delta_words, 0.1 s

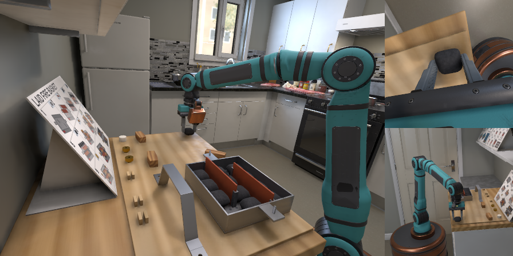R 6 320 919, 0 100 0, 94 0 35, 47. Camera 355, 2 32 95, 100 -7 0

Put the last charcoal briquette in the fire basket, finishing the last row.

R up 7 tipaway 0 close 4
